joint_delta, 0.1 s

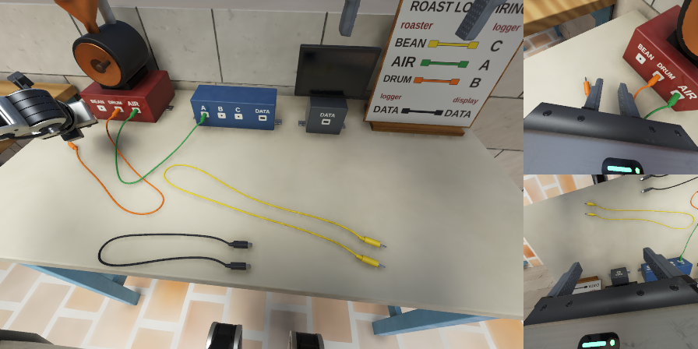R joints 142 29 -110 92 -46 97 -122, 386 -116 348, 0 0 -100, 0 100 0, 110. L joints 82 76 -99 95 -147 55 84, 531 532 64, 60 48 -64, 63 -78 0, 28. Torso joints 396. Base. Head 5 50. Camera 117 7 415, 64 6 -77, 10 -100 0

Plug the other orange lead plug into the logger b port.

R501499500498501502499500 L528480455494493572589500 T499 B500500500
